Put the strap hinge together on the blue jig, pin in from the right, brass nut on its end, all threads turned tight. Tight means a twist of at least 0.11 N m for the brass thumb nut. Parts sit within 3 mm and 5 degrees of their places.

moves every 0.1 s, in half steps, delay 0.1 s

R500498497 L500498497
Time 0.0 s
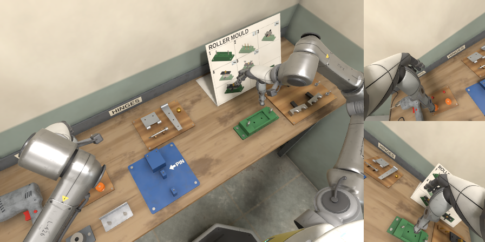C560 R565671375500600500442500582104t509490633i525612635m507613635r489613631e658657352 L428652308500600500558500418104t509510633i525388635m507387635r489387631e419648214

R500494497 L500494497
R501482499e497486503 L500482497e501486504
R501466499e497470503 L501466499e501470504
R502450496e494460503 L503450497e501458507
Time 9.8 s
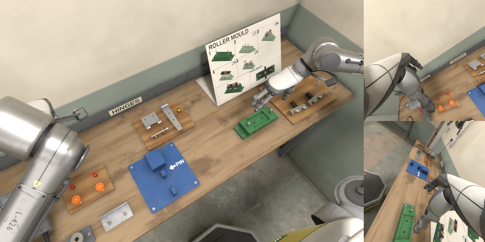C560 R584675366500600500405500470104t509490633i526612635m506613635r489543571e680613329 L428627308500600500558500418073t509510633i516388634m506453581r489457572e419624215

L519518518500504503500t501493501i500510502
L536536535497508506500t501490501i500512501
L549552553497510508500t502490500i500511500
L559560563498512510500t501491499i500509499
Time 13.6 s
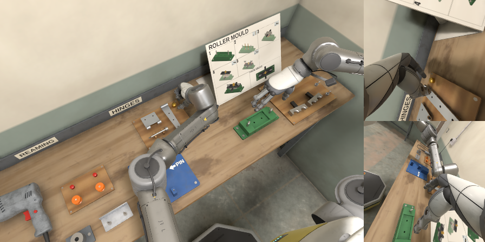C560 R584675366500600500405500470104t509490633i526612635m506613635r489543571e680613329 L500715392458591498505500400016t515472634i516427636m507453581r489457571e479661290

hold
hold
L484510515500502500500
L468524530
L468538530
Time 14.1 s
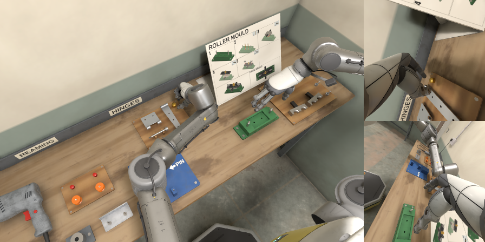C560 R584675366500600500405500470104t509490633i526612635m506613635r489543571e680613329 L499715394458591498504500400016t515472634i516427636m507453581r489457571e480661290

L477546522
L487542509
L496532498
L499520496
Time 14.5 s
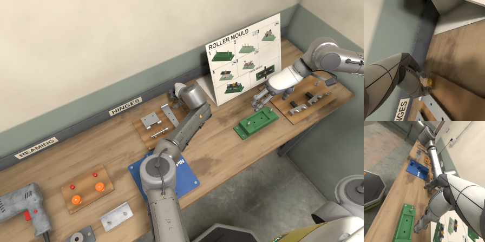C560 R584675366500600500405500470104t509490633i526612635m506613635r489543571e680613329 L494724399458591498504500400016t515472634i516427636m507453581r489457571e486665291

L500512497
L500504497500500500500
hold
hold
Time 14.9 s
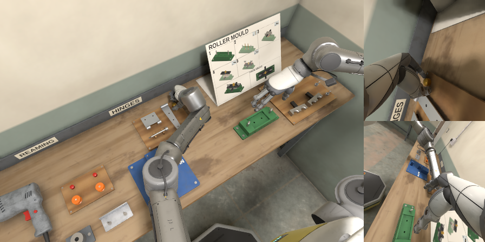C560 R584675366500600500405500470104t509490633i526612635m506613635r489543571e680613329 L494728399458591498504500400016t515472634i516427635m507453581r489457571e488667291

Rt501505501i500496501m500497500 Lt501495500i500503500
Rt501509501i500493501m500493500 Lt501494500i500505500
Rt502511500i500490500m500490500 Lt501494500
Rt501503500i500491500m500490500 Lt501495500i500506500
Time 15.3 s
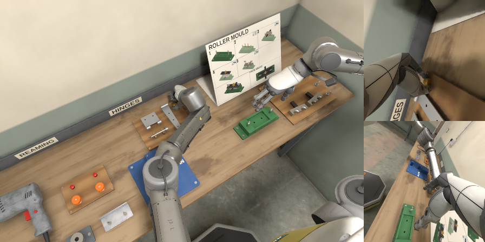C560 R584675366500600500405500470094t510497634i526606636m506608635r489543571e680613329 L494728399458591498504500400011t516468635i516429636m507453580r489457571e488667291

Rt500502500i500498500m500495500 Lt501495500i501506500
Ri500501500m501500500 Lt500500499i501507500
Rt500507500i500499500m500499500r500500499 Lt500496498i501505498m500500499
Rt500500499i500501500r500501500 Lt501492498i501508497m500500496r500500497
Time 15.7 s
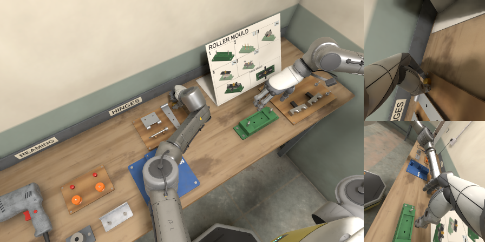C560 R585675366500600500405500470085t510500634i526602636m507602635r489543571e680613329 L494727399458591498504500400008t516466635i516432637m507453580r489457571e488667291

Rt500501500i500498500m500498500 Lt501490498
Rt500503500m500497500 Lt501493499i501505499m500500497r500500497
Rt500501500i500501499m500499500 L500496494m500500497r500500497
Ri500499500r500499500 L500492494t501495499i501504499m500500497
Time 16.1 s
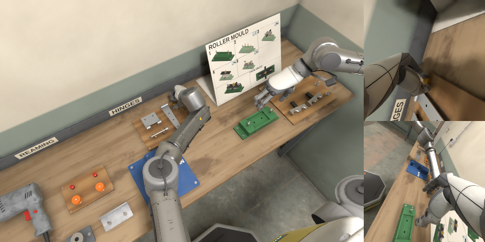C560 R584675366500600500405500470079t511504634i526600636m507599635r489544571e679613329 L494727399458591498504500400007t516465634i517432636m507452577r489457568e488667291

Ri500499500 L499482496m500500497r500499498
L499466496e497476508
R492498497 L499450493i500505499r500499499
R479502498500498500500 L495432488
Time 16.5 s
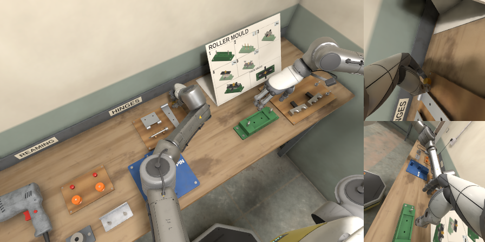C560 R584675366500600500405500470080t511503634i526599636m507599635r489543571e680613329 L494723399458591498504500400007t516465634i517432636m507452573r489456566e486665291

R453510500500496500500 L484434471500502497500
R425518504501494501500 L471446451499504493500
R402522507501494501500 L454464428497504491500
R392524505500494500500 L446476413498506489500t501494498i501507498e390496438
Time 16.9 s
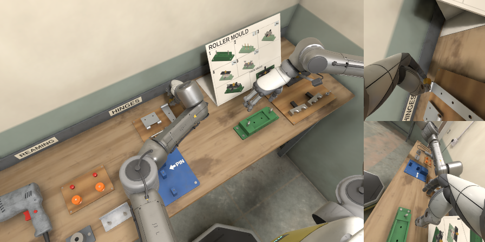C560 R573678367500600500406500467080t511503634i526599636m507599635r489543571e674618337 L490711392460592499502500400007t516465634i517432636m507452573r489456565e474659288

R391526503501494501500 L444484405496506487500m500500499r500499499e393498430
R392526505501494501500 L444486402496506487500t501493498i501508498m500500498r500499498e401498423
R394526506501494501500 L444486402498506489500t501492498r500499498
R392526508501492501500 L444486402498506489500t501492498m500500498r500499498
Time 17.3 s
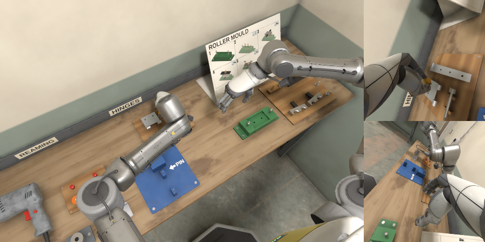C560 R550684369500600499407500463080t511503634i526599636m507599635r489543571e658630352 L479708373468595501497500400007t516465634i517433636m507452572r489455564e451659273

R391526506501492501500e394538547 L444488402496506487500t501492498m500500498
R391526506501494501500 L442488403498506486500
R391526506503494503500 L442486403496508487500e435486402
R392526508503494503500 L444486405496508487500e443478400
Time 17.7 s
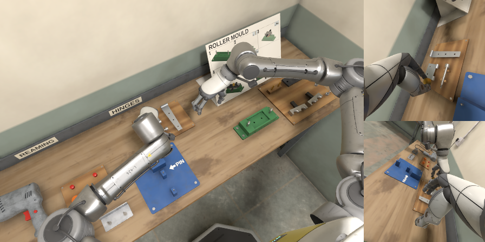C560 R527690371500600499409499458080t511503634i526599636m507599635r489543571e636638362 L468706353476597501492500400007t516465634i517433636m507452570r489454562e434659253

R392526508501494501500 L445486403496506487500e448478395
R394526506501492501500 L444490402496506487500e457482395
R392526508504492502500 L442486403498506486500e461472388
R392528508504494502500 L442486403499506487500
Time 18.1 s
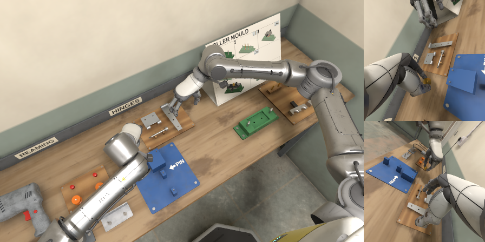C560 R504695373499600499412499453080t511503634i526599636m507599635r489543571e613644366 L456703333485599501487499401006t516465634i517433636m507452570r489454562e423655230

R392526508501494501500 L444486405498508489500
R392524508501494501500 L445488403496508487500
R399528509503494503500 L447488408498506486500
R411532507503494503500 L448488412498506489500
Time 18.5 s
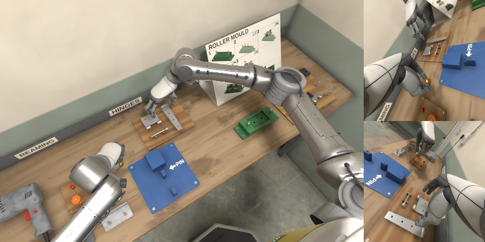C560 R481701374500600499414499449080t511503634i526599636m507599635r489543571e587649363 L445701313493600501482499402006t516465634i517433636m507452570r489454562e417647206

R432538506 L457488425499506490500
R460544504501498501500 L472492450499504493500
R486546502 L485494473
R500538503 L496496490t501494499i501506498
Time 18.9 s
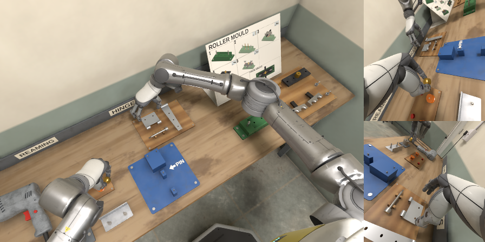C560 R467710375499600499416499446080t511503634i526599636m507599635r489543571e567653356 L437699299500600501478501402006t516465634i517433636m507452570r489454562e418639189

R504524502 Lt501495499i500505499m500500501r500501501
Lm500500502
R504502499 Lm500500503r500501502
Lt501495499
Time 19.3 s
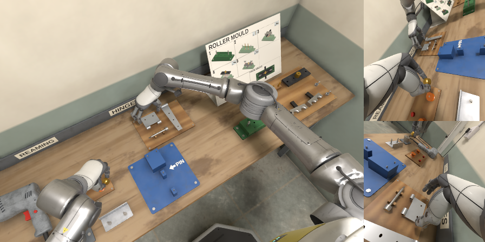C560 R467715376499600499416498446080t511503634i526599636m507599635r489543571e566656354 L437699299500600500479500402007t516465634i516432636m507452571r489455563e418639187

hold
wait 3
L506498500
R507496499 L507498502
L507498502
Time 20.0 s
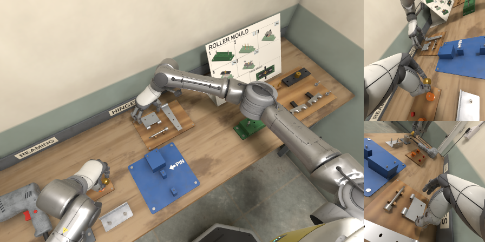C560 R467715376499600499416499446080t511503634i526599636m507599635r489543571e566656354 L437699299500600500479500402007t516465635i516432636m507452573r489455564e418639187

hold
hold
R503500497e490494495
R504512499
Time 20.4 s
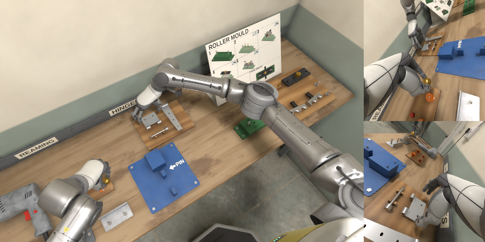C560 R468715376499600499416499446080t511503634i526599636m507599635r489543571e567656355 L437699299500600500479500402007t516465635i516432636m507452573r489455564e418639188

R506526500
R507538499
R508542500
R506536500
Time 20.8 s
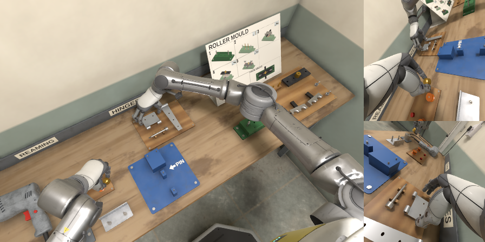C560 R468720376499600499416498446080t511503634i526599636m507599635r489543571e566658354 L437699299500600500479500402007t516465635i516432636m507452573r489455564e418639188

R503524497
R503514497
R504506499
hold
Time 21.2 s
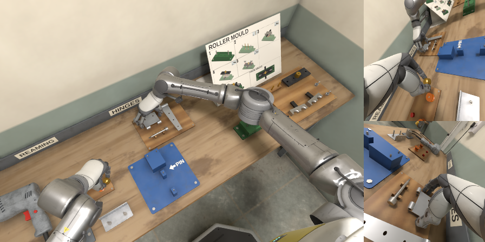C560 R468726376499600499416499446080t511503634i526599636m507599635r489543571e565662353 L437699299500600500479500402007t516465635i516432636m507452573r489455564e418639188

hold
hold
Rt501504500i500498500m500496500
Rt501506500i500496500m500495500
Rm500495500
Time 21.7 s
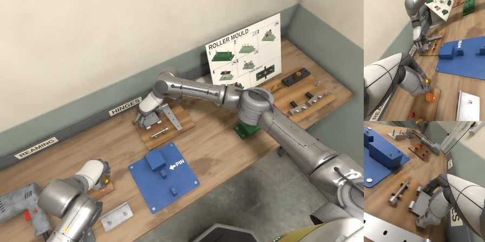C560 R468727376499600499416499446076t511505634i526598636m507597635r489543571e565662353 L437699299500600500479500402007t516465635i516432636m507452573r489455564e418639188

Rt501505500i500496500m500495500
Ri500496500m501500500
Rt500500501i500496500
Rt500503500i500500499m500498500
Rt501509500i500498500m499495500r500501499
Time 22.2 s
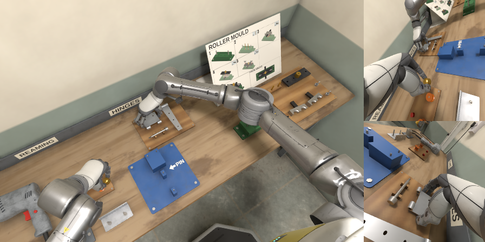C560 R468727376499600499416499446070t512508634i526594636m507595635r489543571e565662353 L437699299500600500479500402007t516465635i516432636m507452573r489455564e418639188

Rt501514499i499496500m499493499r500500497
Rt501514499i499494500m500493499
Rt501514499i499493500m500492499r500500497
Rt500514499i500493500r500500497
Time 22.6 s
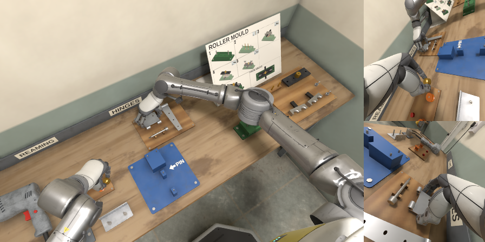C560 R468727376499600499416499446068t512510634i525594635m507594635r489543568e565662353 L437699299500600500479500402007t516465635i516432636m507452573r489455564e418639188

Rt500514499r500500497
Rt500514499r500501497
Rt500514499r500501497
R504494499t500514499r500501497
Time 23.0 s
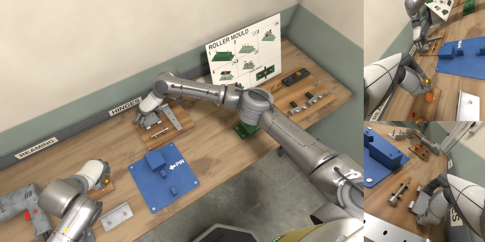C560 R468727376499600499416499446067t512510634i526594635m507594635r489544565e565662353 L437699299500600500479500402007t516465635i516432636m507452573r489455564e418639188

R504488499t500514499r500501497
R503474497t500514499
R503456497t500514499r500501498
R504436493t500514499r500502499
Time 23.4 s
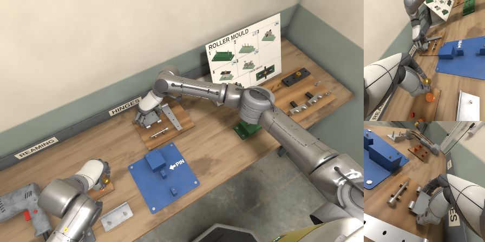C560 R468724376499600499416499446067t512510634i526594635m507594635r489545561e566661353 L437699299500600500479500402007t516465635i516432636m507452573r489455564e418639188

R506424486t500514499e512460513
R510430469t500514499
R513452441t500514499m500492499
R517476416t500514499
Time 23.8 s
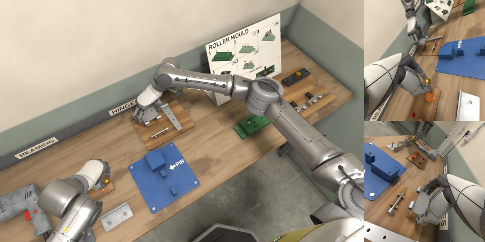C560 R469710372499600500416499446067t512510634i526594635m507594635r489547560e570654357 L437699299500600500479500402007t516465635i516432636m507452573r489455564e418639188

R519490400t500514499
R519498395497500500500t500514499e529498511
R519502392t499514499
R519502395499500499500t499514499
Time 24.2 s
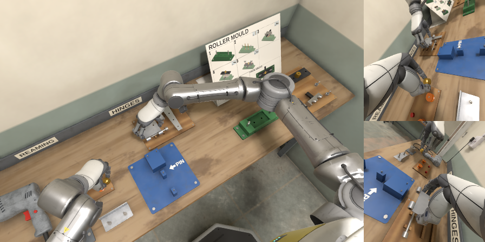C560 R473708351499600500416499447067t512510634i526594635m507594635r489547560e580653361 L437699299500600500479500402007t516465635i516432636m507452573r489455564e418639188

R518504399t499514499
R516510417t499514499
R512522442497500500500t499514499
R508528468t499514499
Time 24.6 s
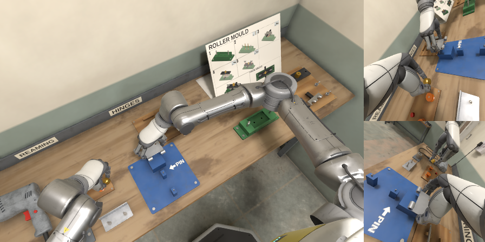C560 R476711331500600500415499447067t512510634i526594635m507594635r489547560e583654361 L437699299500600500479500402007t516465635i516432636m507452573r489455564e418639188

R505526487t499514499
R503518497t499514499
R503508500t499514499
Rt499514499m500492499
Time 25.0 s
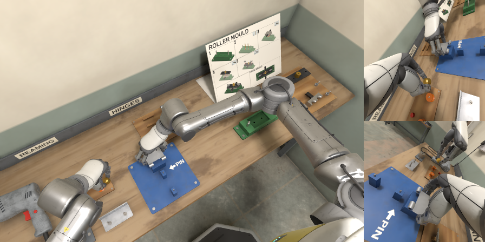C560 R476716329500600498415499447067t512510634i526594635m507594635r489547560e583657361 L437699299500600500479500402007t516465635i516432636m507452573r489455564e418639188

Rt499514499
Rt499514499
Rt499514499
Rt499514499
Rt499514499
Rt499514499i499493500
R501498499t499514499
R501500499499500499500t499514499
R503502500t499514499
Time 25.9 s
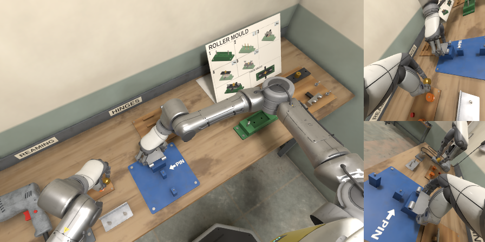C560 R476716329500600498415499447067t512510634i526594635m507594635r489547560e582658361 L437699299500600500479500402007t516465634i516432636m507452573r489455564e418639188

Rt499514499
R503500500t499514499
Rt499514499
Rt499514499
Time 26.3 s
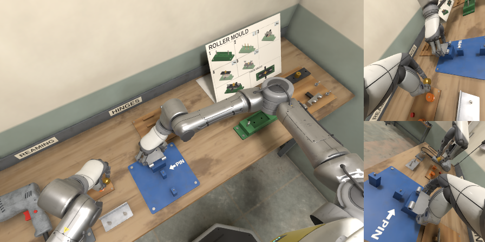C560 R476717329501600498415499447067t512510634i526594635m507594635r489547560e582658361 L437699299500600500479500402007t516465635i516432636m507452573r489455564e418639188

Rt499514499
Rt499514499
Rt499514499
Rt498514499
Rt498514499
R503500500t498514499
R503502500t498514499
R501504499t498514499
R501504499t498514499
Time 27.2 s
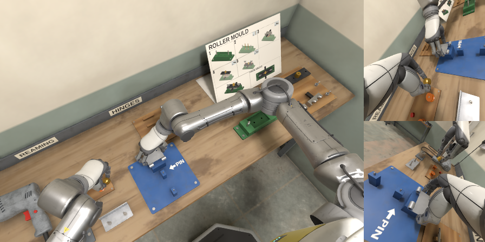C560 R476717329501600498415499447067t512510634i526594635m507594635r489547560e582658360 L437699299500600500479500402007t516465635i516432636m507452573r489455564e418639188

Rt498514499
Rt498514499
Rt498514499
R504498499t498514499
Rt498514499
Rt498514499
Rt498514499
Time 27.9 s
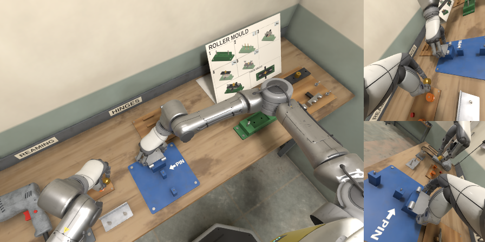C560 R476718329501600498415499447067t512510634i526593635m507594635r489547560e582659360 L437699299500600500479500402007t516465635i516432636m507452573r489455564e418639188

Rt498514499
Rt498514499
R503500500t498514499
R503502500t498514499
R504502499t498514499
R503500497t498514499
Rt498514499
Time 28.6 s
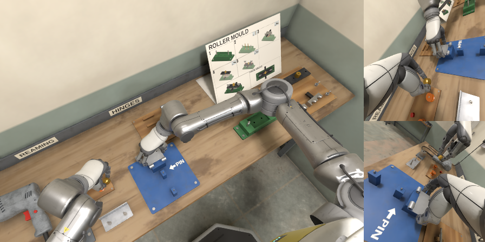C560 R476719329501600498415499447067t512510634i526593635m507594635r489547560e582660360 L437699299500600500479500402007t516465635i516432636m507452573r489455564e418639188

R503498500t498514499
R503498500t498514499
Rt497514499
Rt497514499
Rt497514499
Rt497514499
R501498499t497514499
Rt497514499
Rt497514499
Rt497514498
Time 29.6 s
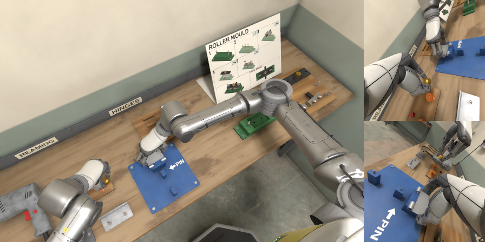C560 R476719329500600498415499447068t512510634i526593635m507593635r489547560e582660360 L437699299500600500479500402007t516465635i516432636m507452573r489455564e418639188

Rt498511499i500495500m500495499
Rt499504500i500498500m500498500
Rt500500501i500501500m500501500
Rt500499500
Ri500501500m500501500
Rt500499500i500501500m500501500
Rt500498500i500503500m500503500
Rt499494500i500505500m500505500r500499503
Rt499496500i500504500m500504500r500497507
Rr500497507
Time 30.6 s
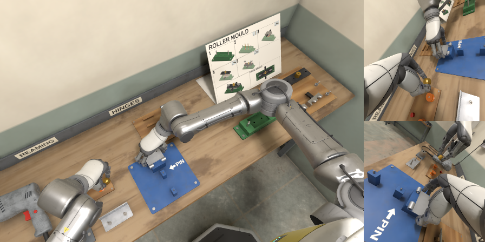C560 R476719329501600498415499447076t511505634i526597635m507597635r489547561e582660360 L437699299500600500479500402007t516465635i516432636m507452573r489455564e418639188

Rr500498507
R503494500
R503486500r500500503
R503468500
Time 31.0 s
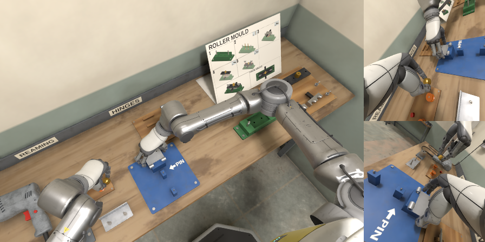C560 R476719329501600498415499447081t511503634i526599635m507599635r489544570e582660360 L437699299500600500479500402007t516465635i516432636m507452573r489455564e418639188

R506454503e500468506
R509450519
R513456537
R519474564
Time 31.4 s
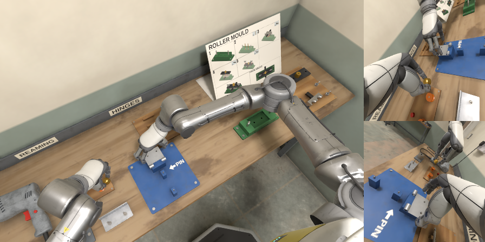C560 R476711331500600498415499447081t511503634i526599635m507599635r489544571e583654361 L437699299500600500479500402007t516465634i516432636m507452573r489455564e418639188

R525490586
R529502599
R528504600501500501500
R529506599
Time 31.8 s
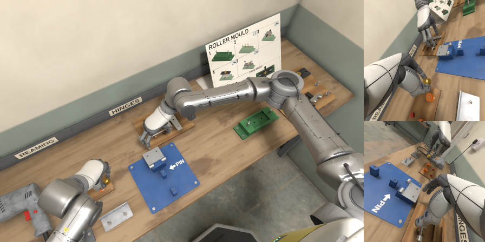C560 R480708348500600498415499447081t511503634i526599635m507600635r489544571e588652363 L437699299500600500479500402007t516465635i516432636m507452573r489455564e418639188

R529504599
R529504599501500501500
R528506597e492498497
R524512584
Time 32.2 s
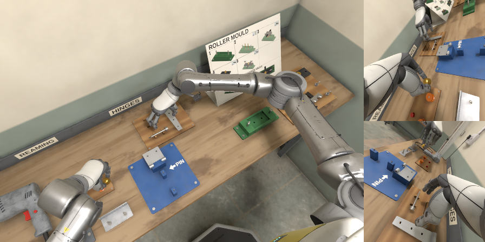C560 R486710369499600498416498446081t511503634i526599635m507600635r489544571e590654363 L437699299500600500479500402007t516465634i516432636m507452573r489455564e418639188

R520514566
R514518539
R508514517
R504510504
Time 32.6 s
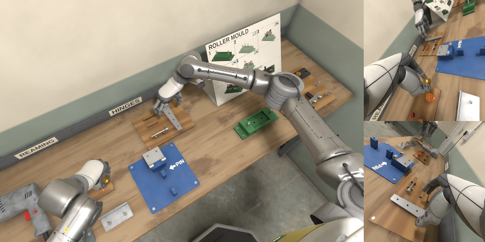C560 R489713384499600498416498447081t511503634i526599635m507600635r489544571e588654363 L437699299500600500479500402007t516465635i516432636m507452573r489455564e418639188

R503504500
hold
hold
hold
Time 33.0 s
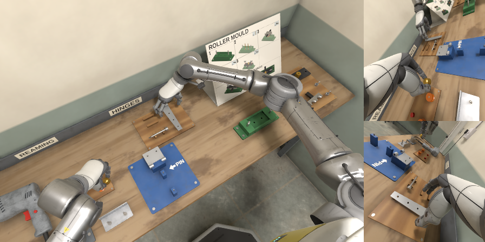C560 R490715384499600498416499447081t511503634i526599635m507600635r489544571e587655362 L437699299500600500479500402007t516465635i516432636m507452573r489455564e418639188

R503500497t501503500i500496500m499496500
R503504497t501507500i500492500m499493500
R501508499501502501500t502509500i500490500m500490500
R503508500t502510500i500489500m500489500
R503508500t502511500i500489500m500489500
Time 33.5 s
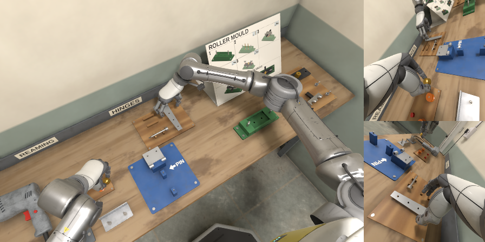C560 R489716384499600499415498447065t512510634i526590635m507591635r489544571e587656362 L437699299500600500479500402007t516465635i516432636m507452573r489455564e418639188

R504510499t502511500i500490500m500489500
R503510497i500495500m500495500
R501510499t500502500i500497500m500497500
R501510499t500498500i499500500
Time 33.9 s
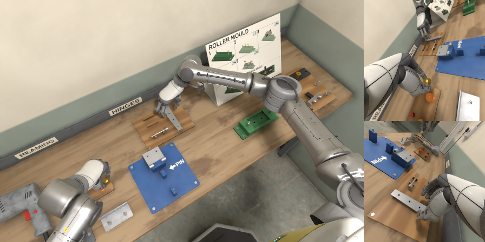C560 R489718384499600499415498447042t514522634i526580635m507580635r489544571e588657362 L437699299500600500479500402007t516465635i516432636m507452573r489455564e418639188

R504510499t500502500i500497500m500497500
R504510499t500501500i500499500m500499500
R501510499m500499500
R501512499501500501500t500501500m500501500
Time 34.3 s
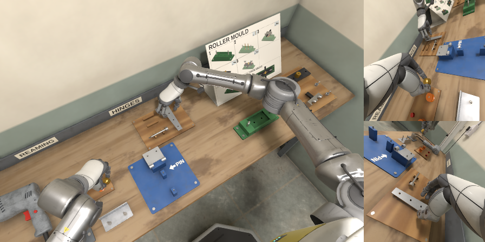C560 R489721384499600499415498447040t514522634i526578635m507578635r489544571e587659362 L437699299500600500479500402007t516465635i516432636m507452573r489455564e418639188

R501514499
R503518497
R503522497
R504518499
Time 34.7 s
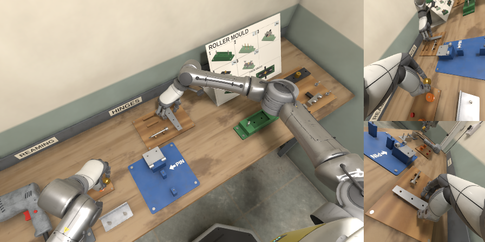C560 R489725384498600500415498447040t514523634i526578635m507579635r489544571e587661361 L437699299500600500479500402007t516465635i516432636m507452573r489455564e418639188

R503510500
hold
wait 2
Rt500503500i500497500m500497500
Rt501504500i500495500m500495500
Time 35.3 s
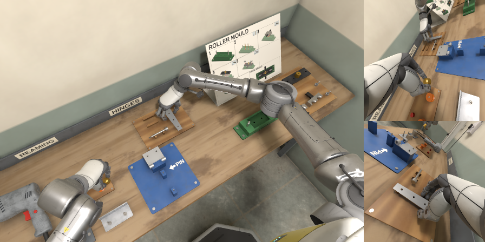C560 R489727384498600500415498447040t514523634i526578635m507579635r489544571e586663361 L437699299500600500479500402007t516465635i516432636m507452573r489455564e418639188

Rt501504500m500495500
Rt501504500i500495500m500495500
Rt501504500i500496500m500496500
Rt500499500i500499500m500499500
